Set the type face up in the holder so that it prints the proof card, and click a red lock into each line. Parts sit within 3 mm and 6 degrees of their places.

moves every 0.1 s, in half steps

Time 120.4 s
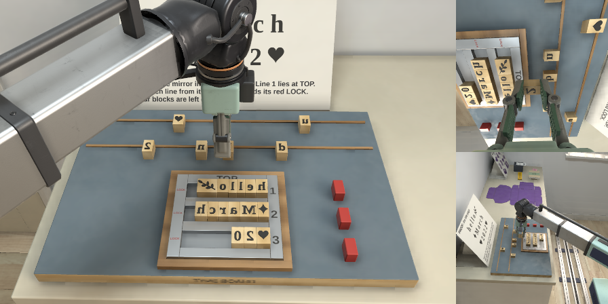C546 R494621373500600500502500600027e478565357

R489500346
R489500346
R491508354
R492520367
R496532399
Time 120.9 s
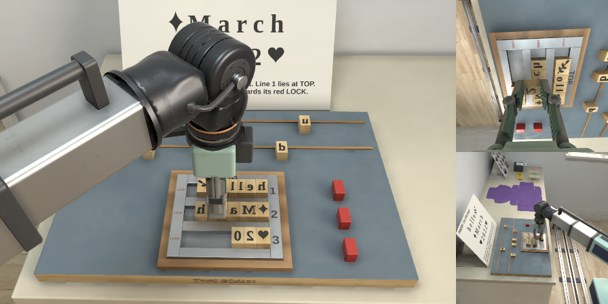C546 R493622345500600500502500600027e475566330

R499542436
R503538469
R503528489
hold
hold
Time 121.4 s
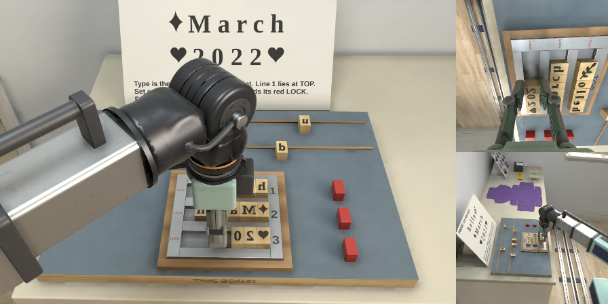C546 R493628339500600500502500600027e474571323

hold
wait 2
R500504500
R502508499
R504512500
R504514500
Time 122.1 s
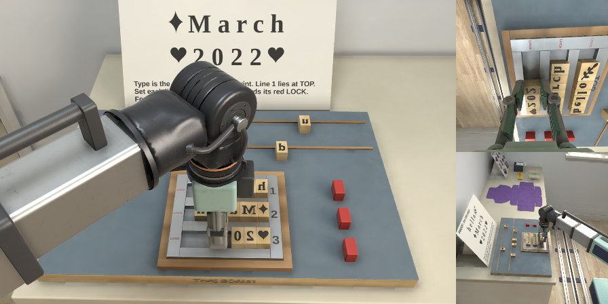C546 R493629339500600500502500600027e475572323

R504514500
R504514500
R506510499
R506506499
hold
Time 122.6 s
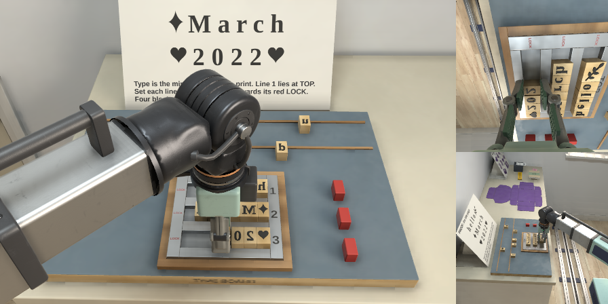C546 R494631339500600500502500600027e475574323

hold
R503500501
hold
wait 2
R500500500500500500510
R500500500500500500507
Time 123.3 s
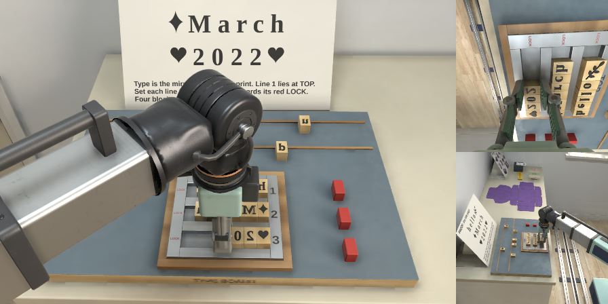C546 R495631339500600500502500600027e476574323

hold
hold
R500496500
R498478501
R493456508
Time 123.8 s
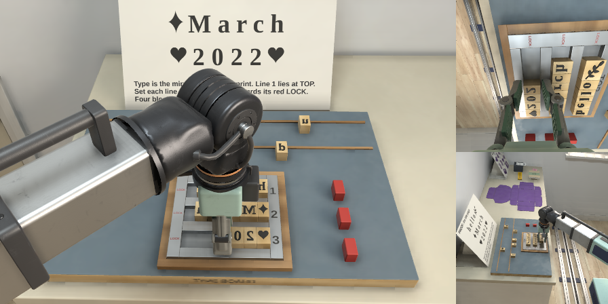C546 R495631339500600500502500600034e476573323

R471450539
R449456572500500500506
R427472603
R417486618
R411494623
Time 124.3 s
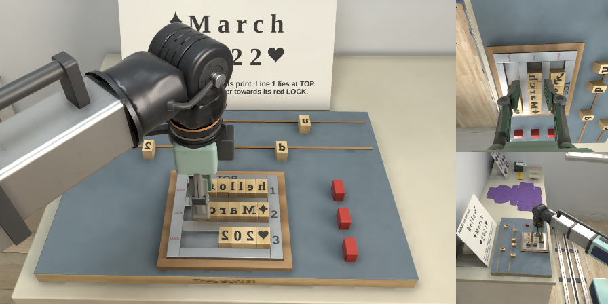C546 R486623352500600500502500600040e468567334

R410500626
R408500627
R410502626
R415506619
R422512606
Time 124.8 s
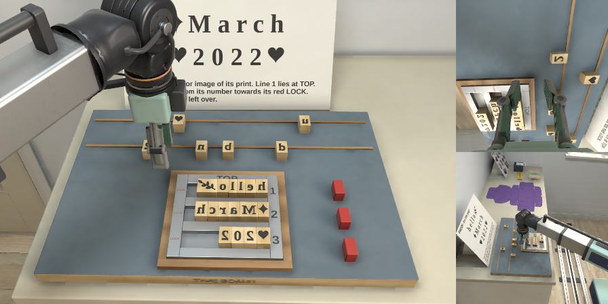C546 R469623376500600499502501600040e454567355

R441522579
R461528554
R479524528
hold
R496506505
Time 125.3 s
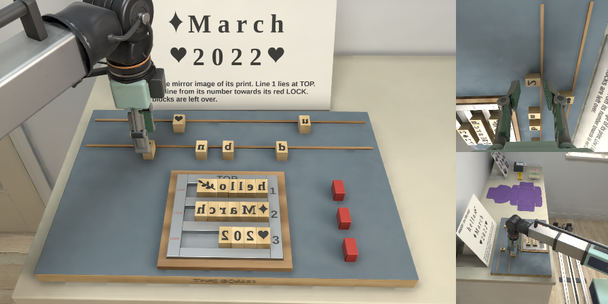C546 R461627386500600500502500600040e448571365

hold
hold
R500512500
R500522500
R500528500
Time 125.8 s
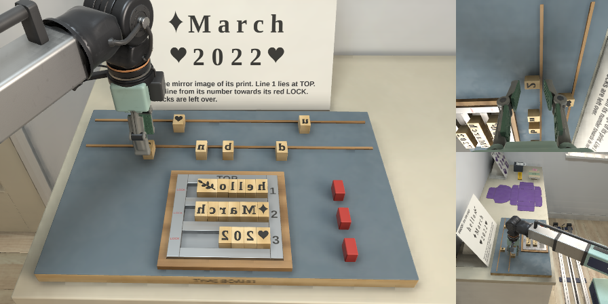C546 R460629387500600500502500600040e448572365

R498526501
R498520501
hold
R500506500
hold
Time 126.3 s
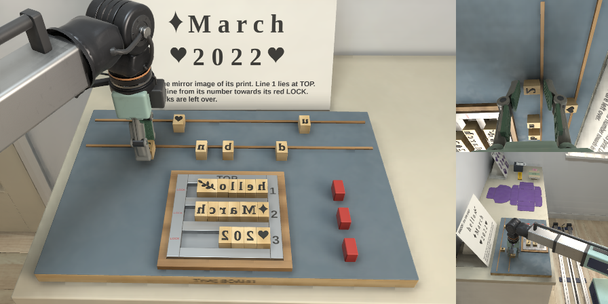C546 R460632387500600500502500600040e448575365

R500502500500500500496
hold
hold
hold
R500500500500500500482
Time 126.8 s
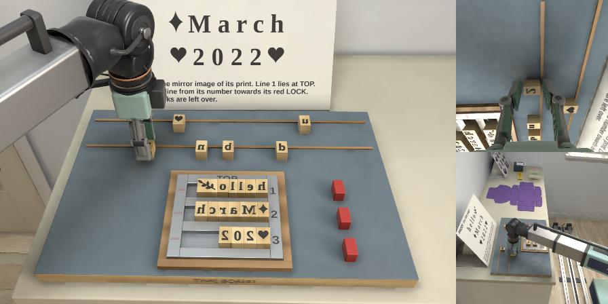C546 R460633387500600500502500600033e448575365

hold
hold
hold
R500496500
R500476500
R503452494
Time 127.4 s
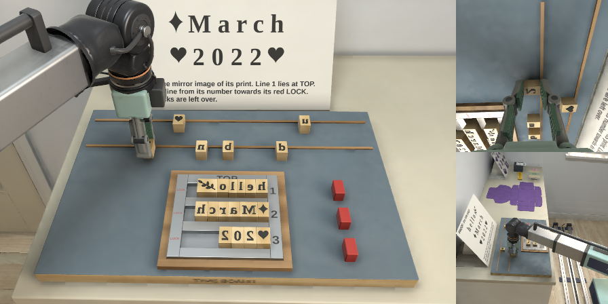C546 R460631387500600500502500600027e448575365

R518434467
R537430436
R557450402
R570470379
R574488367
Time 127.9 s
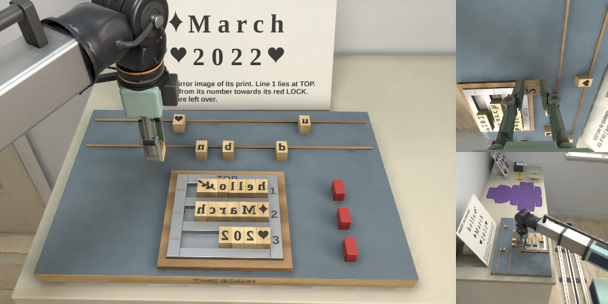C546 R469621372500600500502500600027e454565354

R577496363
R579498362
R580502364
R574512374
R565526390
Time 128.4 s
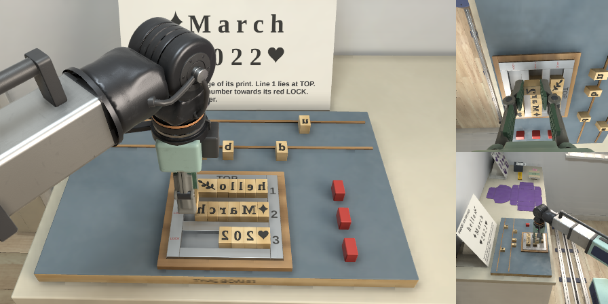C546 R484621347500600500502500600027e465565331

R547538423
R528544457
R514534483
R506520494
hold
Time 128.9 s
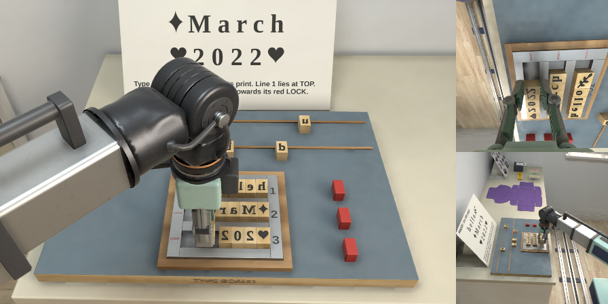C546 R488628340500600500502500600027e470571323

hold
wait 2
R500502500
R500508500
R503512501
R504514500
